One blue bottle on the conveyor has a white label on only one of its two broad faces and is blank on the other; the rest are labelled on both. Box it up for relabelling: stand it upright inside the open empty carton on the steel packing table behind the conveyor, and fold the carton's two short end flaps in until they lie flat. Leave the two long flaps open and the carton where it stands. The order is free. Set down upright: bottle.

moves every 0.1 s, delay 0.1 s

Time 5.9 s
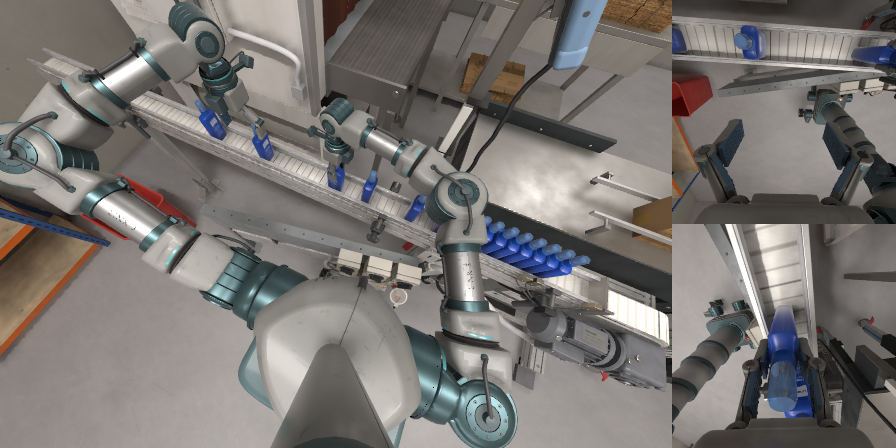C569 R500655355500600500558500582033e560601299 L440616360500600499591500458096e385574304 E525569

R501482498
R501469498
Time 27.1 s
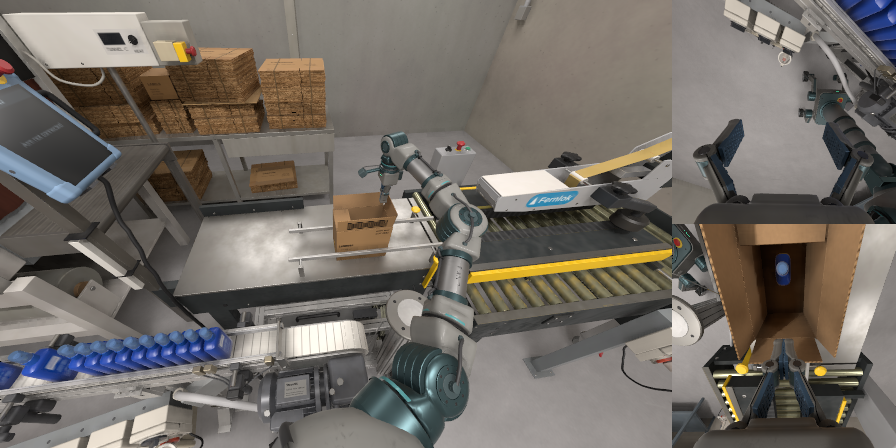C546 R550636417499600500487500599000e580602345 L361623229501600500577500564096e387582154 E461546

R539508504
R525518502e508507497
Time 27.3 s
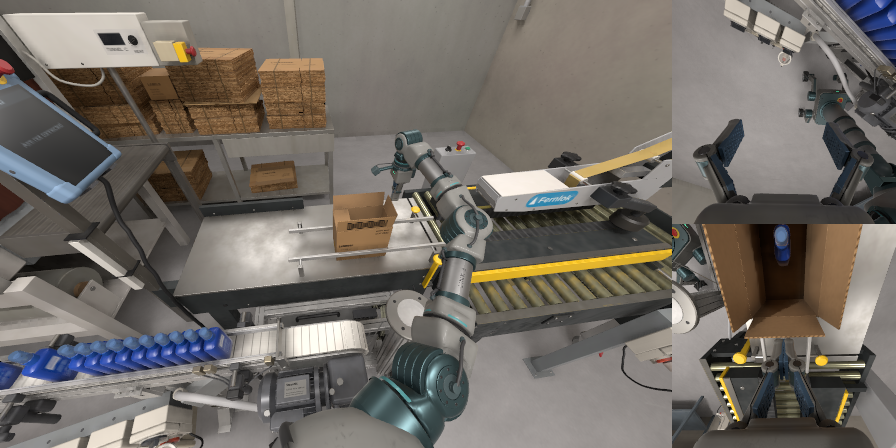C546 R560636419499600500487500599000e582604344 L361623229501600500577500564096e387582154 E461546

R507522500e506507497
R491520497e503505499
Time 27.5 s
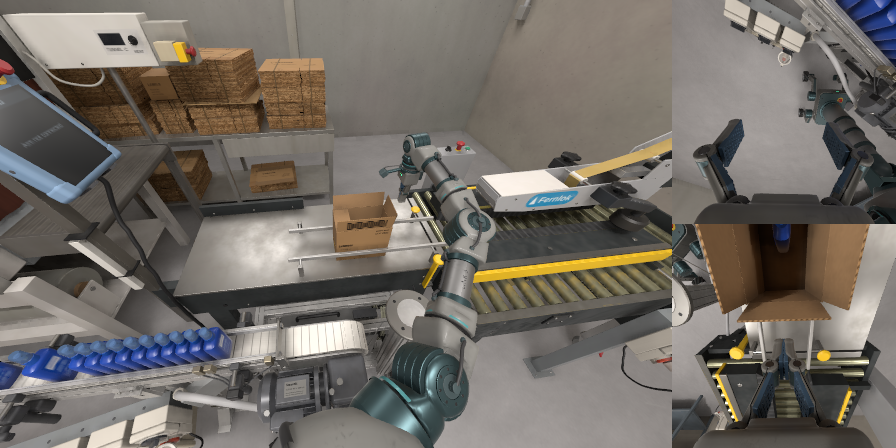C546 R564642419500600499487500599000e584606343 L361623229500600500577500564096e387582154 E461546

R479513496
R474505495
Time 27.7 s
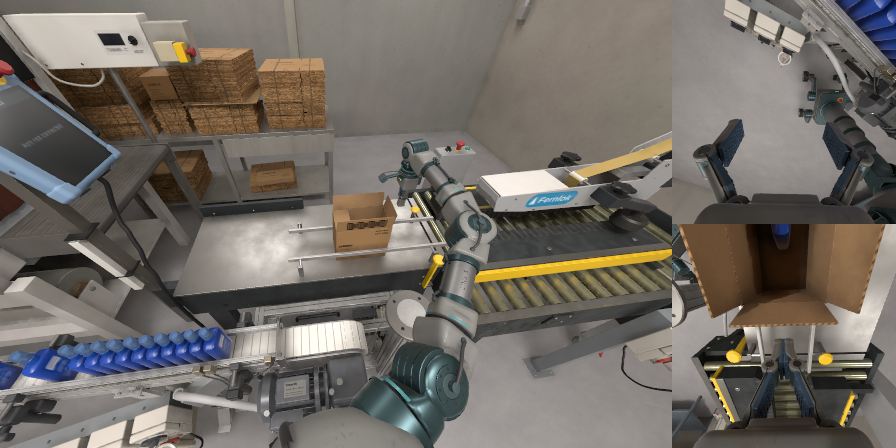C546 R562646419500600500487500599000e584606343 L361623229500600500577500564096e387582154 E461546

R472504494
R474507494
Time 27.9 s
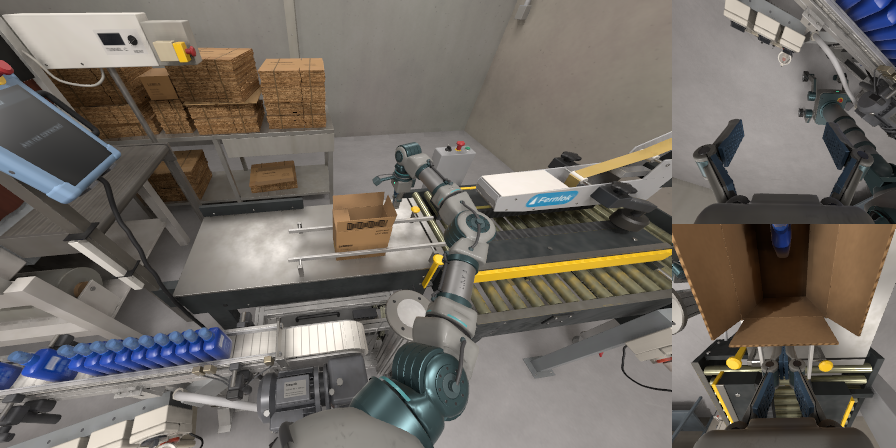C546 R556647418500600500487500599000e583606344 L361623229501600500577500564096e387582154 E461546

R478512496
R484516496
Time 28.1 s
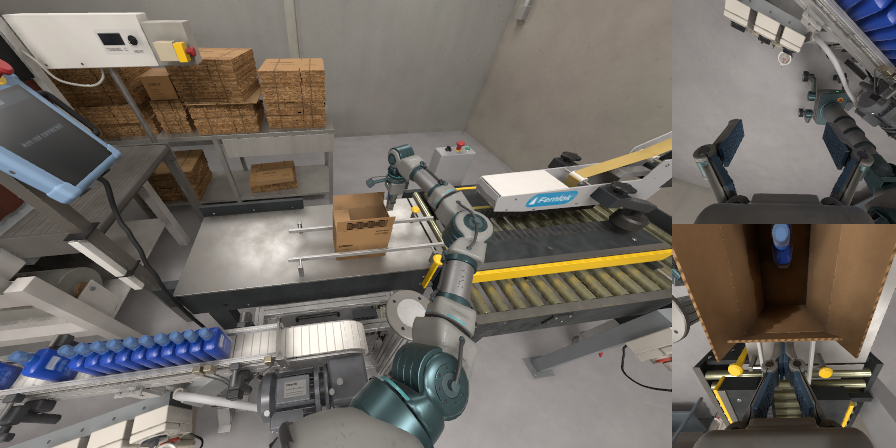C546 R550650417500600500487500599000e582607345 L361623229500600500577500564096e387582154 E461546

R490516497
R494514498
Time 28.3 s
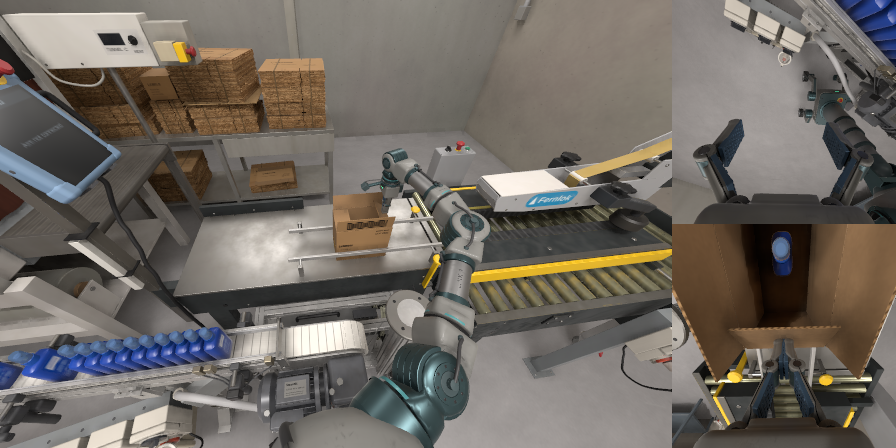C546 R547654417500600500487500599000e582608345 L361623229501600500577500564096e387582154 E461546

R497510498
R499505498
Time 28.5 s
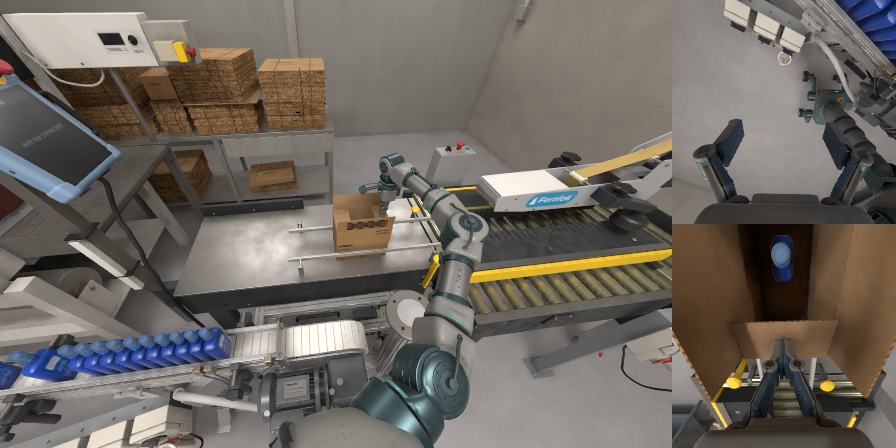C546 R546657417500600500487500599000e582609345 L361623229501600500577500564096e387582154 E461546

R500501498
hold
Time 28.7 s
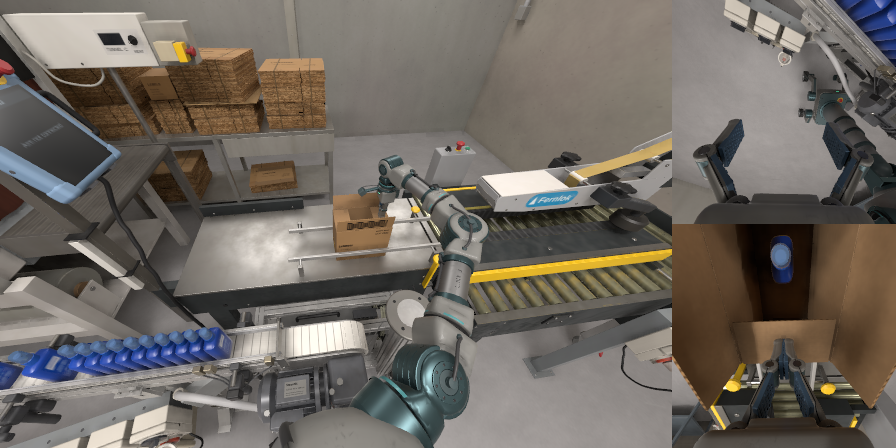C546 R546657417500600500487500599000e582609345 L361623229500600500577500564096e387582155 E461546

hold
R500492499
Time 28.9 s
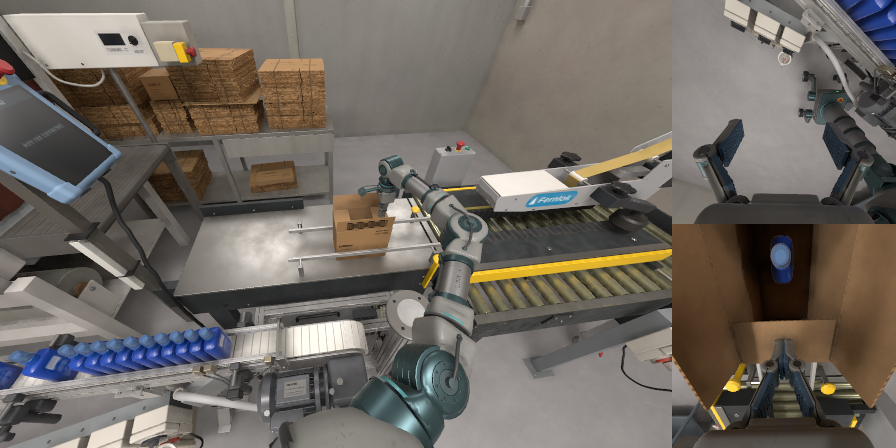C546 R546657417500600500487500599000e582609345 L361623229501600500577500564096e387582155 E461546

R500480499500500500510
R500462499500500500509
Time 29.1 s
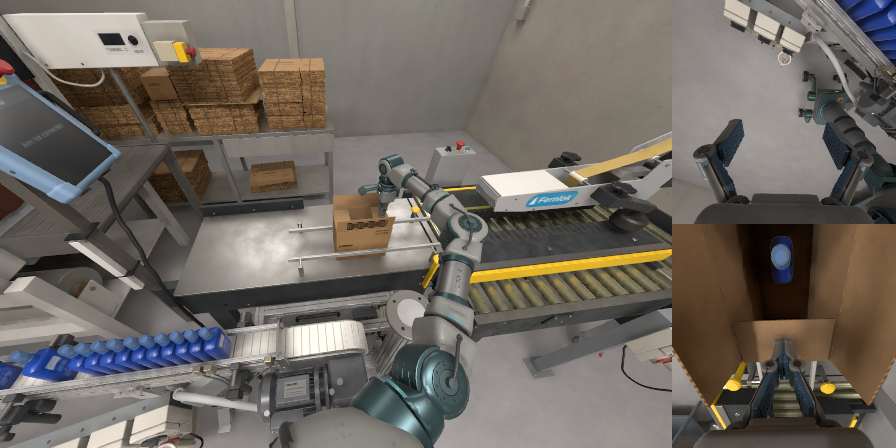C546 R546654417500600500487500599000e582608345 L361623229501600500577500564096e387582154 E461546

R500448498500500500540e488480503
R499443496500500500539e486477503
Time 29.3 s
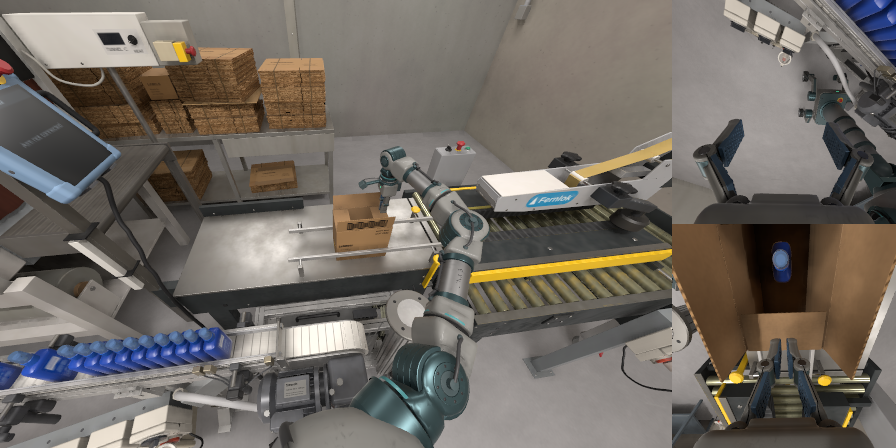C546 R546644417500600500487500599008e580604345 L361623229500600500577500564096e387582154 E461546

R498443491500500500540e489478500 L500499498
R494452478500500500540
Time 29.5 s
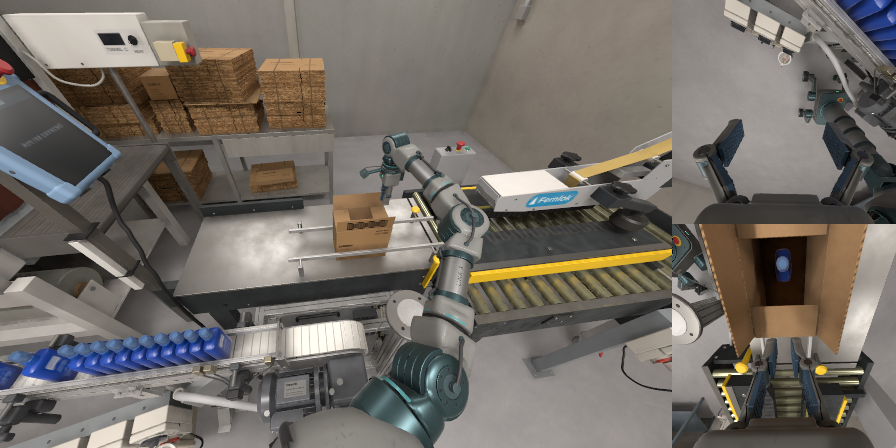C546 R546632416499600500487500599035e578600345 L361623229500600500577500564096e387582154 E461546

R492463466500500499540
R493476466500500499540
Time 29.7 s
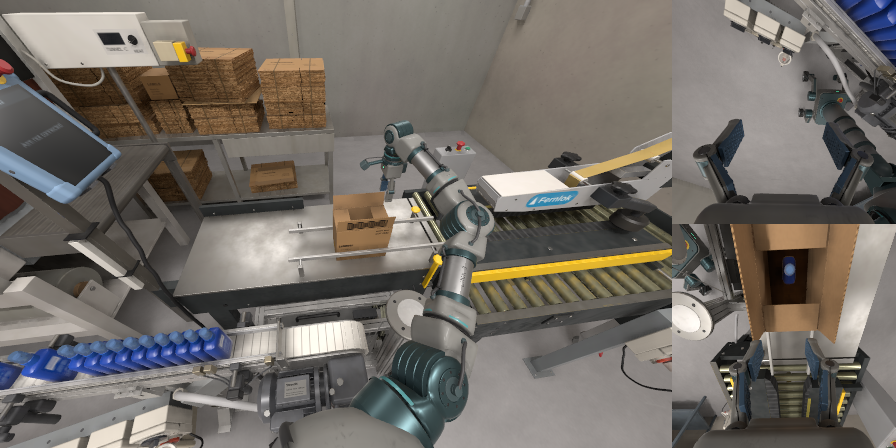C546 R544624409500600500487499599071e582598343 L361623229501600500577500564096e387582154 E461546

R495485474500500500525
R497494486499500500500
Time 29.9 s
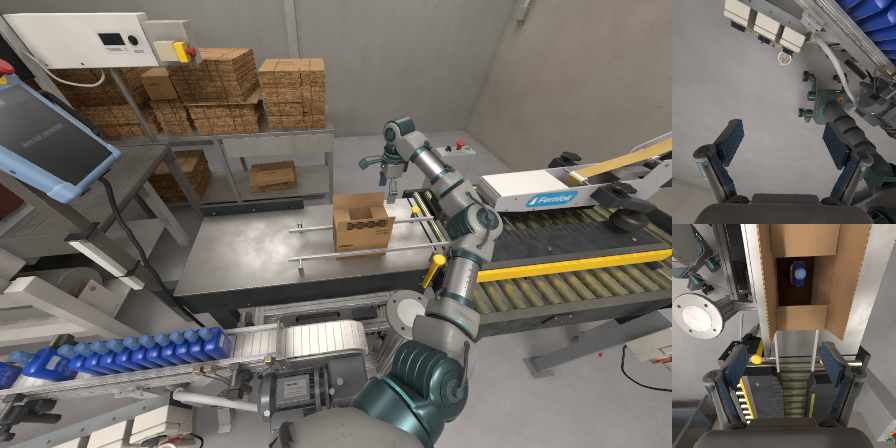C546 R543621404500600501487499599096e584599342 L361623229501600500577500564096e387582155 E461546

hold
hold
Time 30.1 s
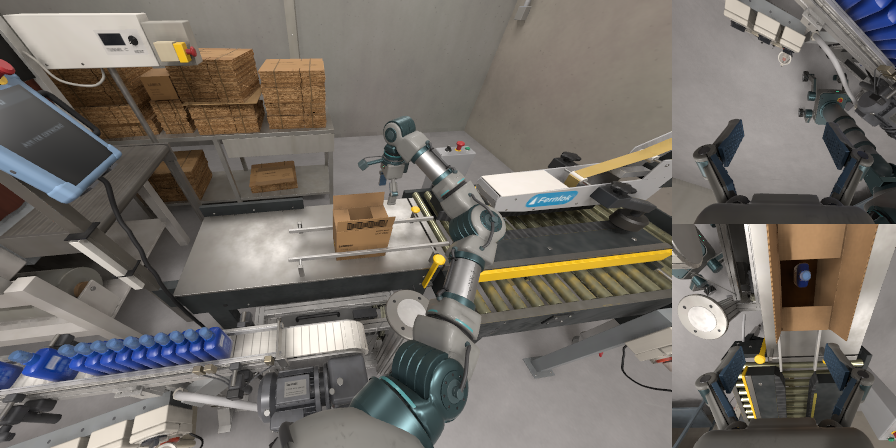C546 R543620403500600501487499599096e584599342 L361623229501600500577500564096e387582155 E461546

hold
hold
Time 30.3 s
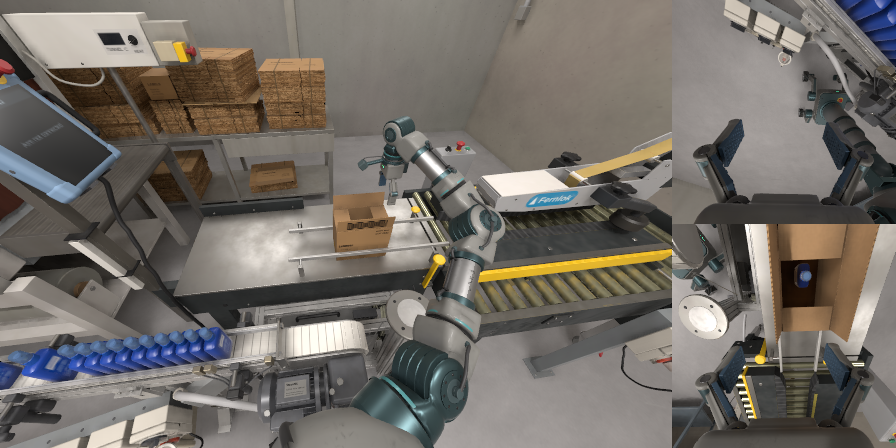C546 R543621402500600500487500599096e584599342 L361623229501600500577500564096e387582154 E461546

R500498498
hold
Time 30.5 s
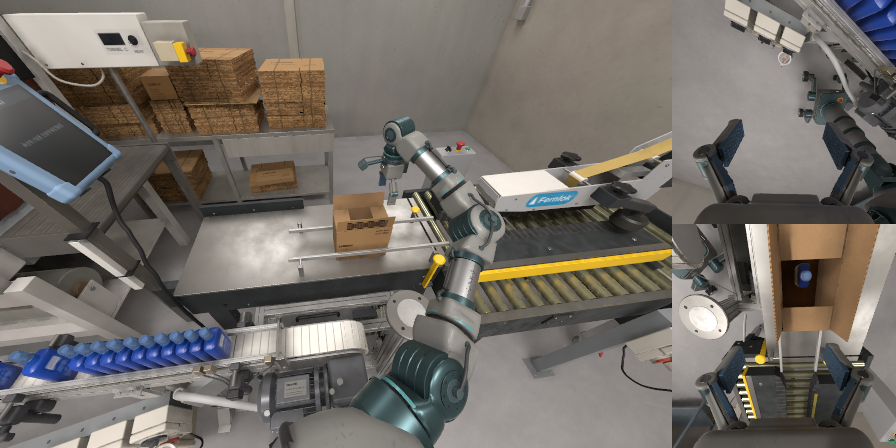C546 R543621402500600500487500599096e584599342 L361623229501600500577500564096e387582155 E461546

hold
hold
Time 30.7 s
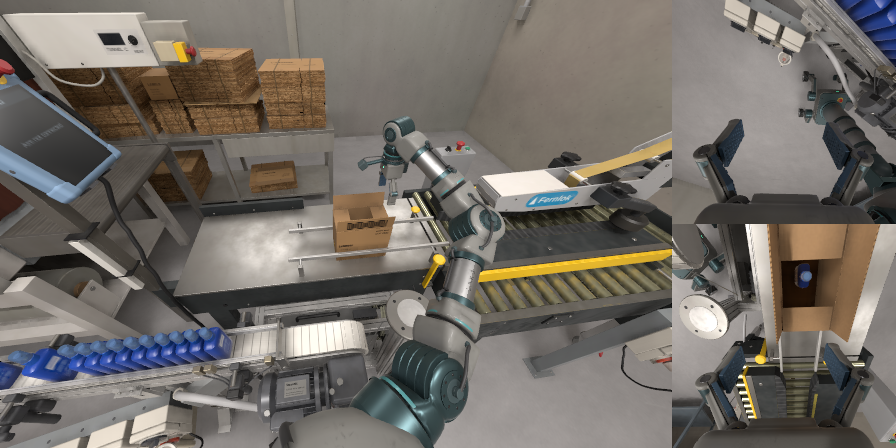C546 R542621402500600500487500599096e584599342 L361623229501600500577500564096e387582155 E461546

hold
hold
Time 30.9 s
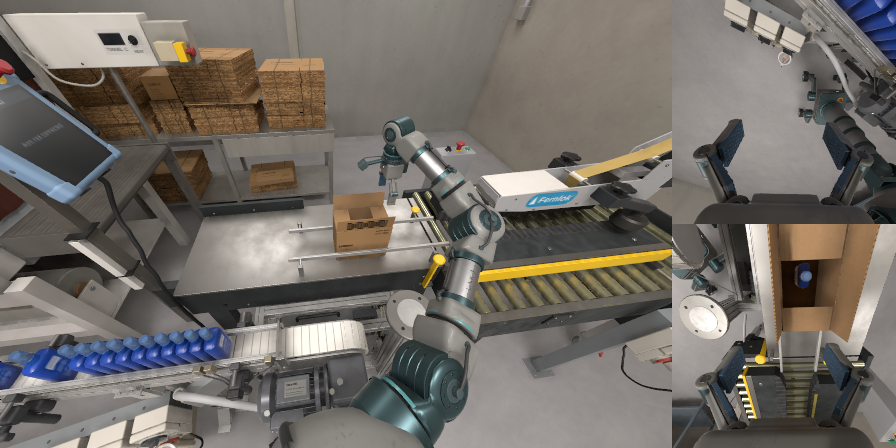C546 R542621402500600500487500599096e584599342 L361623229501600500577500564096e387582154 E461546

done
